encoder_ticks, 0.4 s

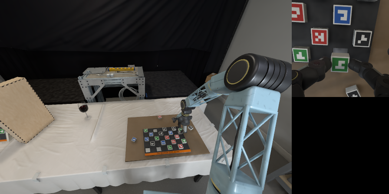R joints 21 34 20 115 -20 35 2, 643 -52 816, -1 0 -100, 99 17 -1, 28, tips 0 -27 175, 30 95 176, 0 24 178, -30 94 176. Torso joints 415. Base. Head 5 35. Camera 28 210 1584, 81 6 -58, 8 -100 0
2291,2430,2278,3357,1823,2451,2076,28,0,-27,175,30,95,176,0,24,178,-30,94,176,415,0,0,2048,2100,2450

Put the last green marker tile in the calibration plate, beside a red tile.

2284,2439,2271,3355,1819,2446,2083,13,0,-11,170,30,95,176,0,-1,167,-30,94,176,415,0,0,2048,2099,2450
